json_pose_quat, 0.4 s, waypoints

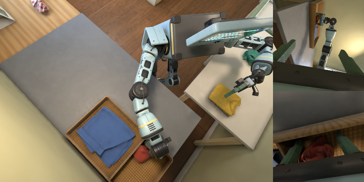R 669 -377 35, -3 5 -100, 83 56 1, 84. L 471 150 220, 30 -93 -21, 0 -22 97, 110. Base. Camera 616 -608 1041, -30 21 -93, 23 96 14
{"right": {"position": [0.669, -0.377, 0.035], "rotation": [0.026, -0.469, -0.883, -0.017], "gripper": 0.084}, "left": {"position": [0.471, 0.150, 0.220], "rotation": [0.616, 0.773, 0.092, 0.117], "gripper": 0.110}, "base": [0.000, 0.000, 0.000]}

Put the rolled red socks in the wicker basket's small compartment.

{"right": {"position": [0.666, -0.372, 0.050], "rotation": [0.010, -0.469, -0.883, -0.009]}, "left": {"rotation": [0.617, 0.773, 0.091, 0.116]}, "base": [0.000, 0.000, -0.001]}
